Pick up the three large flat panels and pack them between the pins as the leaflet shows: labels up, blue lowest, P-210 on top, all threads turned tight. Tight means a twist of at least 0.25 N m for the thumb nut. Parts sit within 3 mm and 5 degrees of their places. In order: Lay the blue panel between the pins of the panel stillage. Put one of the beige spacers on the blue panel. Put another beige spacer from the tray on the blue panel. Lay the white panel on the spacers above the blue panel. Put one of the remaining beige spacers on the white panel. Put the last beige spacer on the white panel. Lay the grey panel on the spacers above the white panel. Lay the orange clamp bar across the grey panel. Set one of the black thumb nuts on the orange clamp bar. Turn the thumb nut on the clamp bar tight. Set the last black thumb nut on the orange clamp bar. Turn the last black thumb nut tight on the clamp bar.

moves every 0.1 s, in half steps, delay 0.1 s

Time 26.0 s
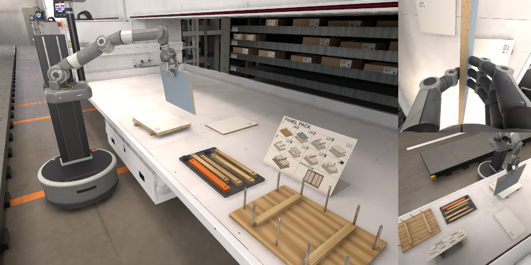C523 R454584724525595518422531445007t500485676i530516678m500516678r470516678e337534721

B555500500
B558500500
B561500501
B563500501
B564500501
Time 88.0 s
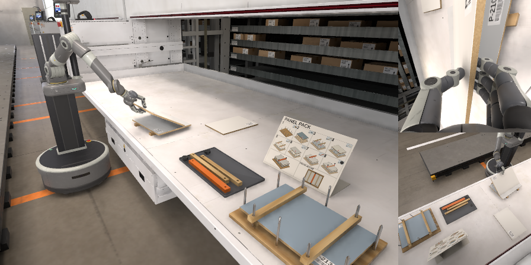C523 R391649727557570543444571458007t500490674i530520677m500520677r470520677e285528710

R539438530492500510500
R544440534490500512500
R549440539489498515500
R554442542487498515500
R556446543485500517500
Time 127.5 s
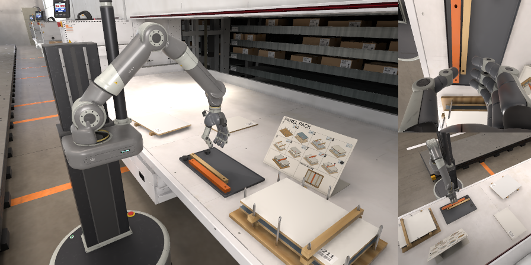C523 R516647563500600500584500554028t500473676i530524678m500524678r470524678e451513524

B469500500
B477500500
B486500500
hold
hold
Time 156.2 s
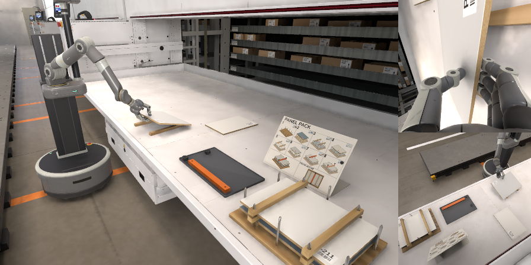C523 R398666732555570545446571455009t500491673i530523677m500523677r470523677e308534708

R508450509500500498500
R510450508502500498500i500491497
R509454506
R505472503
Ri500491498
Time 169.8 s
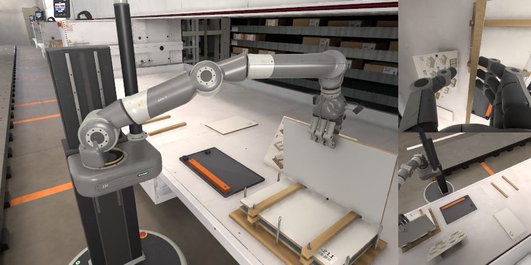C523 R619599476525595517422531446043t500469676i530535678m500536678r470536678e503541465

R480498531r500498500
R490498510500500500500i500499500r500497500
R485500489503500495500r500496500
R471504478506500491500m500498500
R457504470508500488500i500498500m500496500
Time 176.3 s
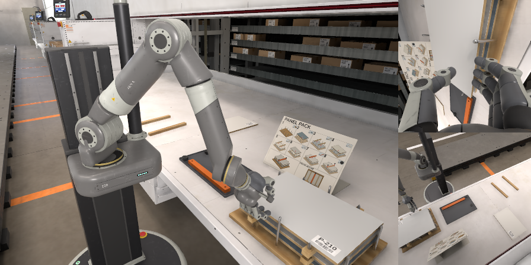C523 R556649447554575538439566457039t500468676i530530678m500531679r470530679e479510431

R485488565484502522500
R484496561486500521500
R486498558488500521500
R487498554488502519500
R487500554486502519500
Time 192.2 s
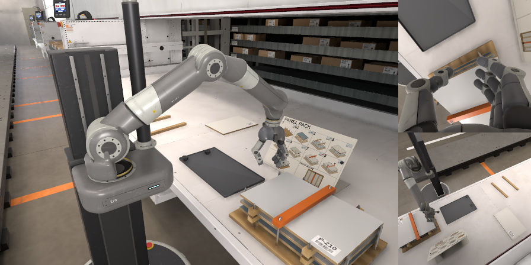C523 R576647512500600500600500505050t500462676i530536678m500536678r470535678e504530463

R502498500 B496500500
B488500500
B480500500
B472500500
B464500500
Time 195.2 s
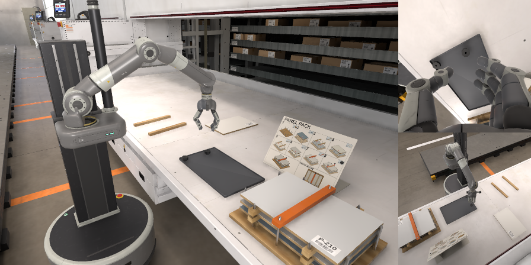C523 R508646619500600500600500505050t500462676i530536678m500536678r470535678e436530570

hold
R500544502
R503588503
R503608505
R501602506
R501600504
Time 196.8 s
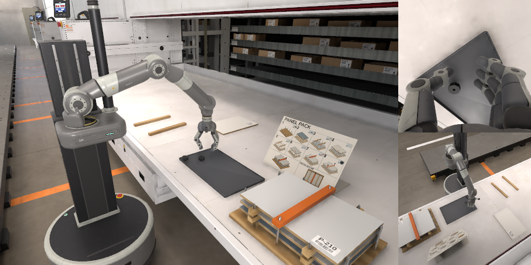C523 R508680618500600500599500488050t500462676i530536678m500536678r470535678e444550575

R491500479500554500500
R489500478500554500500
R490498480500554500500
R490498480500554500500
R490500480500554500500
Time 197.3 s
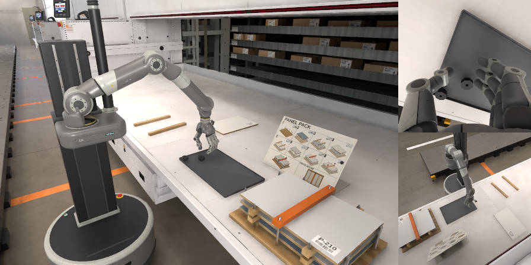C523 R506680613500600500580500439050t500462676i530536678m500536678r470535678e442545576

R491500479500550500500
R493498487500530500500
R499498496500510500500
hold
hold
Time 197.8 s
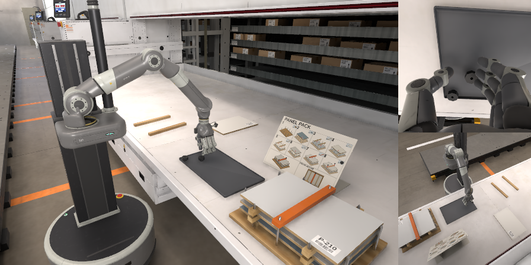C523 R504680609500600501554500416050t500462676i530536678m500536678r470535678e440542577

hold
hold
R482502465
R468502435
R475498448
R490498484498500500500
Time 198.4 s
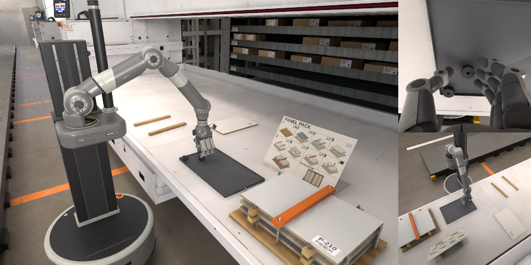C523 R501681602500600500554500416050t500462676i530536678m500536678r470535678e440538574

R498500500498500500500
R500500502
R502502500
R502518502
R500534502t500504500i500496500m500496500r500496500
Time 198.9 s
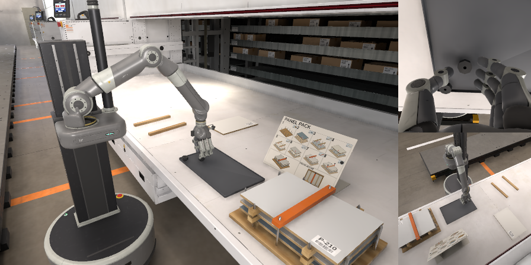C523 R500681600500600500554500416050t500462676i530536678m500536678r470535678e439537573

R500534500t500507500i500494500m500494500r500494500
R500526500t500505499i500497499m500497499r500497499
R502512500t500502500i500498500m500497500r500498500
Rt500504500i500496500m500495500r500496500
Rm500496501
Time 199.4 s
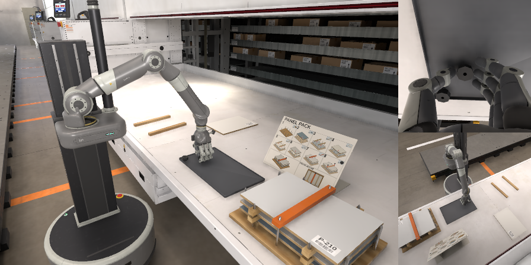C523 R500688600500600500554500416040t500468675i530531678m500531678r470531677e442543575

Rt500504500i500496500m500499500r500496500
Ri500499500m500498499r500499500
Rt500510497i500496499m500493498r500496499
R498494500t500517494i500493498m500488497r500493498
R498462500i500493498
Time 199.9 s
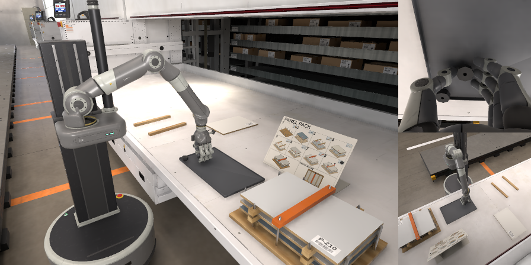C523 R500688600500600500554500416036t500471676i530527678m500530678r470526678e442543575

R500428500t500514496i500494499m500485497r500494499
R502410500t500510498i500497500m500483496r500497500
R500410498t500508498i500499500m500485496r500499500
R500410500t500505499i500501501m500486497r500501501
R499412496500498502500t500503499i500503501m500488497r500503501
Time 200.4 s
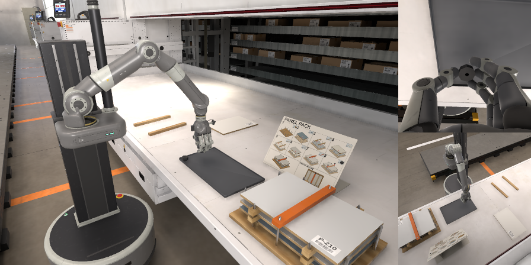C523 R500670600501600500554500416034t500475675i530519676m500533679r470519676e436530572

R504422481500480502500t500502500i500504501m500489498r500504501
R509434463498456502500t500501500m500490498
R514458442498432502500i500503501m500491498r500503501
R517480427500414500500
R520492420500408500500t500503499
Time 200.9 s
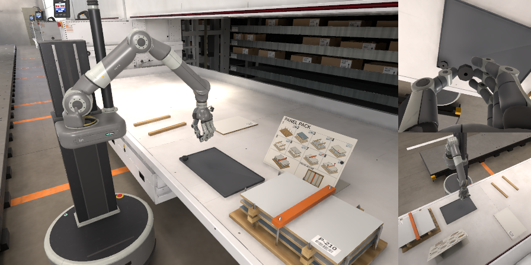C523 R501651592500600500577500437035t500472676i530523677m500531679r470523677e431519562

R518492421500408502500
R516494423500408502500t500503499
R518496422500408502500m500491498
R516498423500410500500
R516498423500412500500t500504499
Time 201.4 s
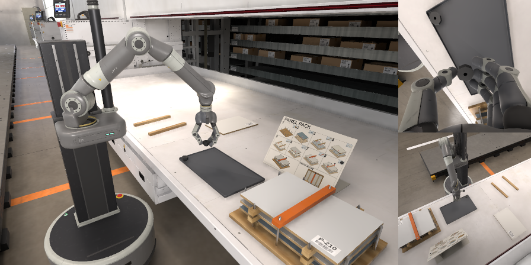C523 R506649570500600500598500520035t500471676i530524678m500530679r470524678e434519543

R516496423500412500500t500505499
R519496424500412500500
R517496427500414500500
R517498429500414500500
R517498427500414500500e501522430
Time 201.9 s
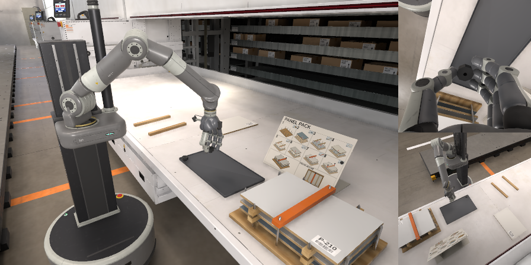C523 R511648550500600500550500586035t500471676i530524678m500530679r470524678e435521525

R515498427500414500500
R515496427500416500500
R516496431500416500500
R517498429500416500500
R517498427500414500500e493538428
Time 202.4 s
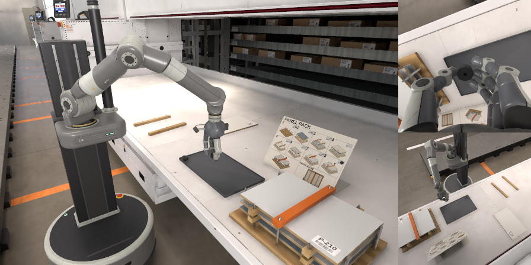C523 R516647530500600500471500596035t500471676i530524678m500530679r470524678e434526508

R517498427500412500500e489554408
R512498442500436500500e491546430
R505498476500472500500e496522470
R502498500
hold
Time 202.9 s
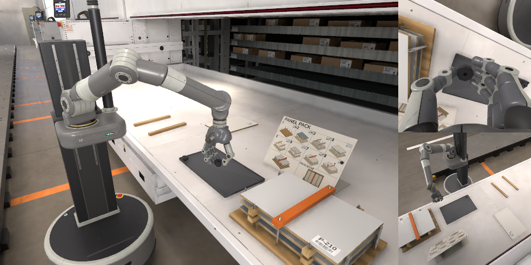C523 R519647514499600501420499561035t500471676i530524678m500530679r470524678e433536491

hold
R498500500
R498500500500500498500
B506500500
B516500500
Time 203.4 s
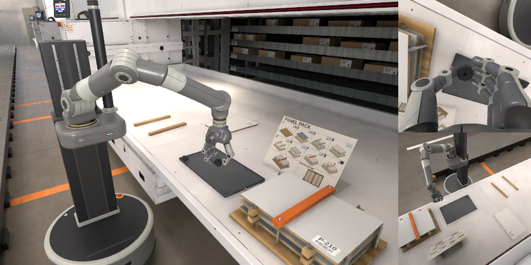C523 R519647514500600500420500561035t500471676i530524678m500530679r470524678e432536491

B526500500
B535500500
B544500500
B552500500
B558500500
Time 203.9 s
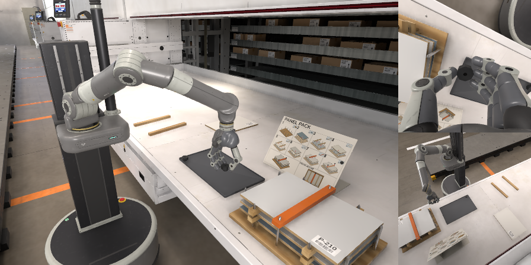C523 R527647501500600500420500561035t500471676i530524678m500530679r470524678e441536478

B562500500
B565500500
B566500499
B567500499
B565500500
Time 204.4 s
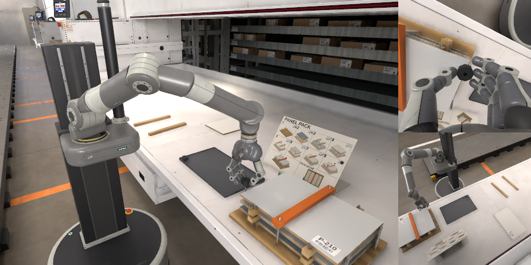C523 R546647472500600500420500561035t500471676i530524678m500530679r470524678e459536449

B561500500
B556500500
B549500500
B541500500
B533500500
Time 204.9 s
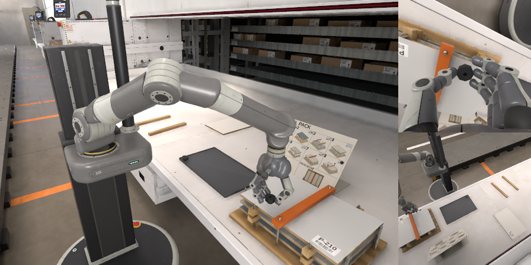C523 R563647445500600500421500561035t500471676i530524678m500530679r470524678e477536422

B523500500
B512500500
hold
hold
hold
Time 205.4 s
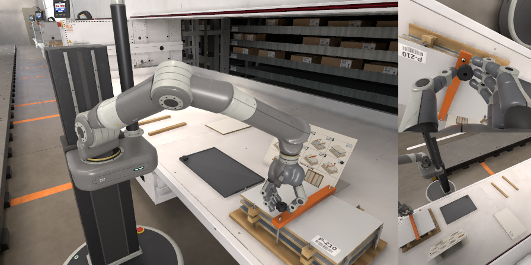C523 R569647436500600500421500561035t500471676i530524678m500530679r470524678e482536413

hold
hold
R509504506
R519508510
R514506509
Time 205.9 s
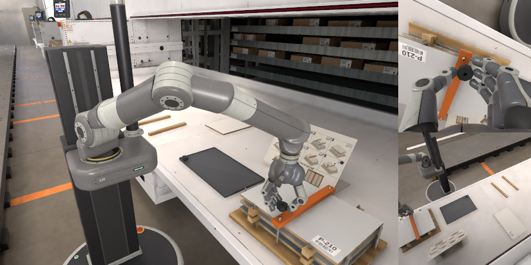C523 R570648437500600500420500561035t500471676i530524678m500530679r470524678e483537413

hold
hold
hold
R488506482
R477512468
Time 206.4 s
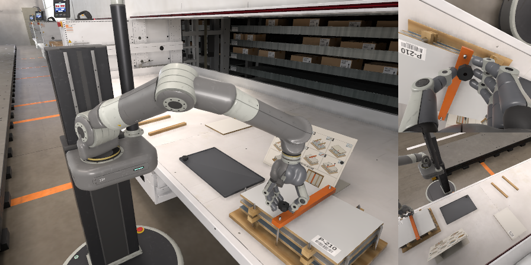C523 R571648437500600500420500561035t500471676i530524678m500530679r470524678e484538415

R479514470
R491514486
R497516495
R497516497
R497514497
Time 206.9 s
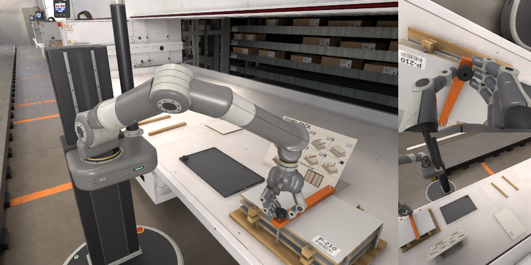C523 R568652432500600500420500561035t500471676i530524678m500529679r470524678e482538411

hold
hold
R502502502
R502502502498508500500t500503499m500494498
R500502502498546500500e508474539
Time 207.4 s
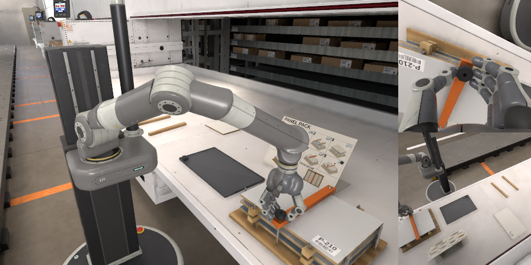C523 R568653432500600500421500561034t500471676i530524678m500529679r470524678e482539411

R500502502500588500500e514450577
R500496502500606500500t500504499m500493499e512454577
R500496500500606500500t500505499
R498498498500604500500i500499500
R498498500498604498500t500506499r500499500
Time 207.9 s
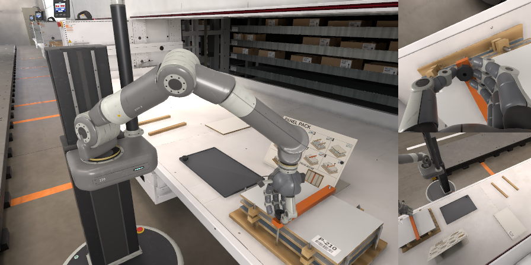C523 R568653432500600500494500600033t500471676i530524678m500528678r470524678e485531425

R498498500498606500500
R498498500500606500500t500504499
R498500502500606500500t500503499i500501500m500495499r500501500
R498500502500608500500
R500500502500610500500t500502499i500502500m500496499r500502500
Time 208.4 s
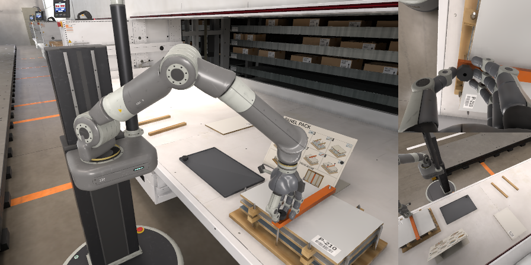C523 R568653432500600500582500557033t500471676i530523678m500528679r470523678e486528433

R500498502498610500500
R500498502498608500500
R500500502500610500500t500504499i500499500m500495499r500499500
R500500500500610500500t500506499i500498500m500494499r500498500
R500500500500610500500t500506498
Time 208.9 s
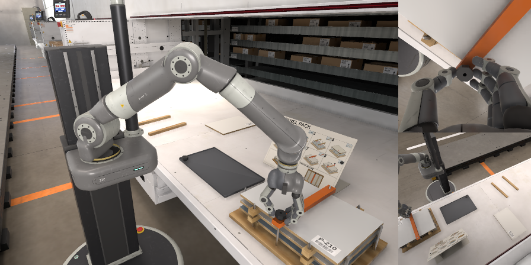C523 R568653432500600500590500457033t500471676i530525678m500528679r470524678e488526442

R500500500498610500500
R500500500498612500500t500504499
R500500500500614498500t500503499i500501500m500495498r500501500
R500500500500614498500m500495499
R500500500500614500500t500502500
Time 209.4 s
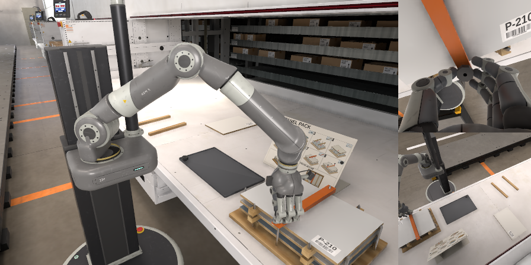C523 R568653432500600500505500400033t500472676i530523678m500528679r470523678e490527453

R500500500500616500500
R500500500500616500500
R500500500498616500500t500503499
R500500500498616500500t500502499m500496499
R500500500500616500500t500501500m500498500
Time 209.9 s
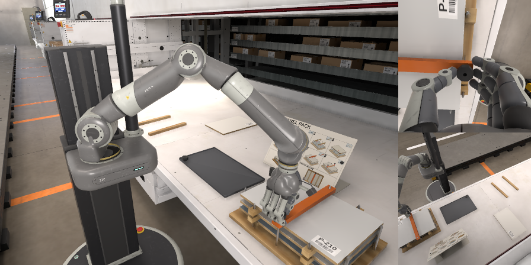C523 R568653432500600500413500451033t500472676i530524678m500528679r470524678e492529464

R498500500500610500500t500499500i500501500m500501500r500501500
R500500500500570500500t500498500i500502500m500502500r500502500
R500500500500526500500t500496500i500504500m500503500r500504500
Rt500495500i500505500m500504500r500505500
Rt500493500i500508500m500506499r500508500
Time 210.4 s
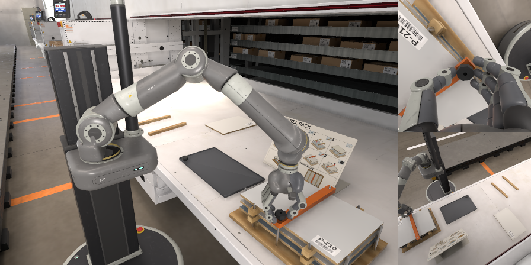C523 R568653432500600500401500515039t500469676i530527678m500531679r470527678e493533472

Rm500503499r500507500
hold
R500500498t500499499i500502500
hold
R500500498
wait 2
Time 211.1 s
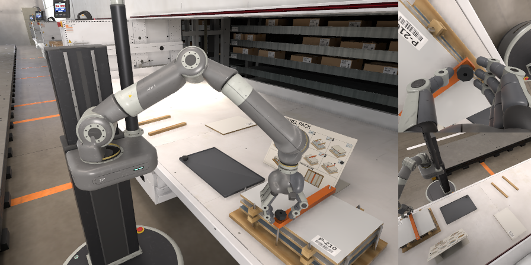C523 R568653432500600500401500515048t500463676i530534678m500535678r470534678e494533472

R498500500500450500500
R498500500500402500500
R500500500500386500500
R500498502500386500500
R498498502500386500500
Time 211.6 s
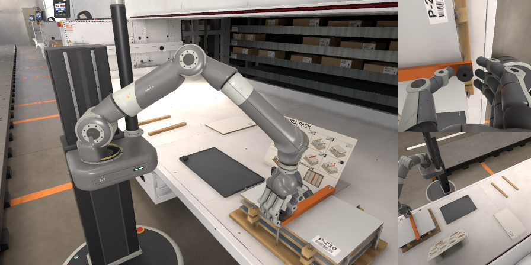C523 R568654432500600500415499448048t500463675i530534678m500535678r470534678e493530466

R498498500502386500500
R500500498502386500500
R500500498500386500500
R498498500500386500500
R498498500502386500500
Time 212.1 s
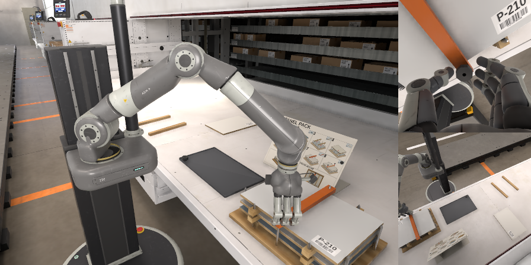C523 R568654432500600499508499400048t500463675i530534678m500535678r470534678e490527454

R500500498502386502500
R500500498500386502500
R500500500500388500500
R498500500500390500500
R500500498500392500500
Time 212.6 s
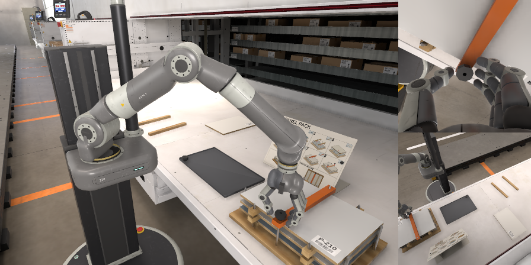C523 R568653432500600500592500461048t500463675i530534678m500535678r470534678e488526443

R500500500502392500500
R500500498502392502500
R500500498500392502500
R500500500500392500500
R500500500500394500500
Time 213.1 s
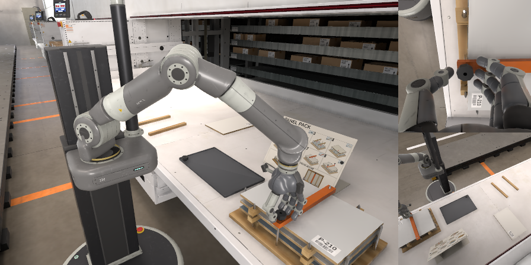C523 R568654432500600500580500560048t500463675i530534678m500535678r470534678e487528434

R500500500500396500500
R502500500500398500500
R500500500500398500500t500506500i500495500m500495500r500495500
R500500500500396500500t500510500
R500500500500406500500t500504500m500495500
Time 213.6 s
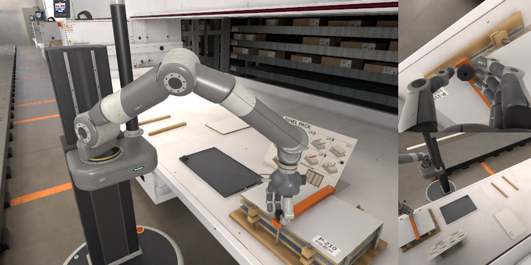C523 R568654432500600500492501600044t500466676i530532678m500533678r470532678e485530426

R500500498500444500500t500504500i500495500m500495500r500496500
R500500498500492500500t500499500m500499499r500496500
R500500500500548500500i500501500m500499499r500501500
R500500500500588500500t500508498i500498499m500495498r500498499
R500498500500602500500t500516495i500494498m500490498r500494498
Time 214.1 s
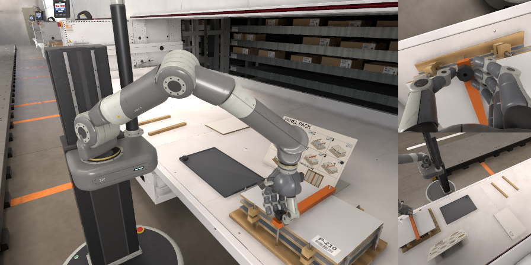C523 R568654432500600500483500598038t500469676i530528678m500530678r470528678e485531424

R498498500500604500500t500520493i500490497m500488497r500490497
R498498500500606500500t500516494i500493498r500493498
R500498502500606500500t500514495i500496499m500487497r500496499
R501498504500604500500t500511497i500499501m500487498r500499501
R503498503500606500500t500510497i500501501m500488498r500501501
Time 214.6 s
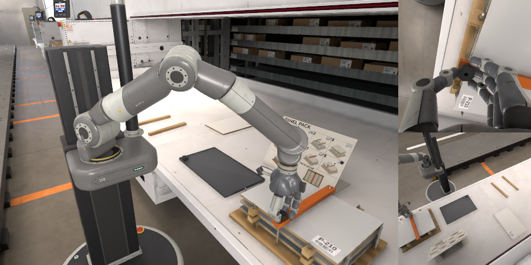C523 R567654431500600500574500567031t500475674i530519675m500530678r470519675e486529431

R503498503498608500500t500508498i500502501m500491498r500502501
R502500502498610500500t500507498i500503501m500493498r500503501
R502500502498610498500t500505499i500504501m500494499r500504501
R502500502500608498500t500505499
R502500500500608500500t500505499
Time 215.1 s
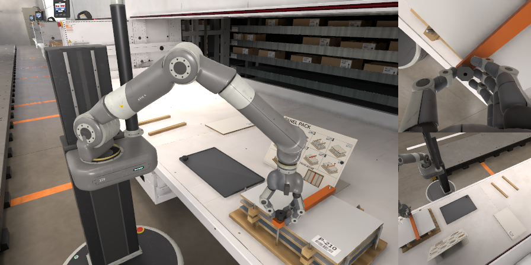C523 R567654432500600500595500470033t500473675i530522677m500529678r470522677e488527440

R502500500500612500500
R502502500498614500500m500495499
R502502500498614500500
R502502500500616500500
R502502498500616498500
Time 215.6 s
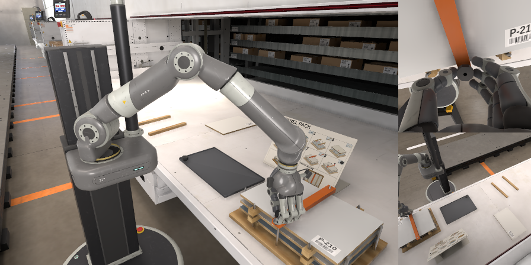C523 R568654432499600500518500402033t500472676i530523677m500529678r470524677e490527451

R502502498498614500500
R502500498498614500500
R502502498498614500500
R499502496500614500500t500504499
R499502496500614500500t500503499m500496499
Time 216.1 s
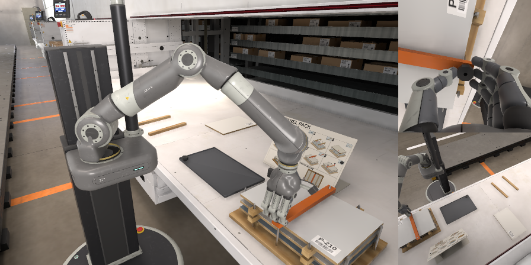C523 R568654432500600500421500439033t500473676i530523677m500529678r470524677e492529462

R499502496498616500500t500501500m500499500
R500502498498600500500t500499500i500501500m500501500r500501500
R500502498498556500500t500498500i500503500m500503500r500503500
Rt500496500i500504500m500503500r500504500
R498500500500502500500t500494500i500506500m500505500r500506500
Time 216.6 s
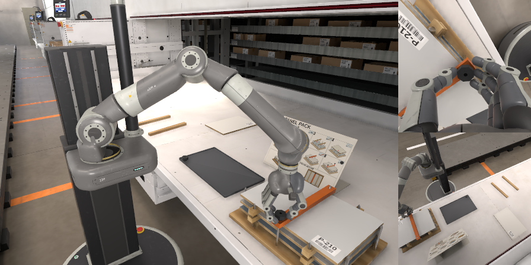C523 R568654432500600500401500515037t500471676i530525677m500531679r470525677e494533471

Rt500493500i500508501r500507501
R498500500500498500500m500502500r500506501
R500500500500468500500r500504501
R500500500500422500500i500502500
R500498500500394500500m500499499r500502500
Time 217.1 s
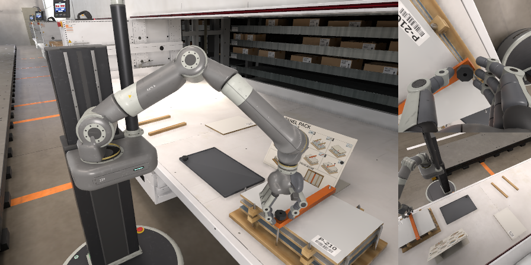C523 R568654432500600500400500497048t500464676i530533678m500535679r470533678e493532470

R500498500500386500500i500501500
R498500500500384500500
R498500500502386502500
R500498500502386502500
R500498498500386500500
